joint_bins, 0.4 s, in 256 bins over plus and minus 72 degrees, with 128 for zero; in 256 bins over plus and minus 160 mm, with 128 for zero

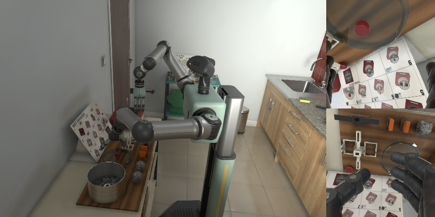R joints 147 32 -116 121 -71 43 85, 414 -147 355, 1 0 -100, -1 100 0, 27, tips 0 -23 145, 23 21 147, 0 21 147, -23 21 147. L joints 100 26 -102 103 -55 -4 20, 574 -18 165, 27 -37 -89, 83 55 2, 126, tips 0 75 145, 23 -73 147, 0 -73 147, -23 -74 147. Torso joints 700. Base. Camera 409 1251 1016, -10 -90 -43, -100 8 5

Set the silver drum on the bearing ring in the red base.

113 109 129 117 139 109 136 56 128 128 128 128 128 128 128 128 128 128 128 128 135 138 126 132 106 131 161 206 128 118 128 128 139 128 128 140 128 128 139 128 128 128 128 128
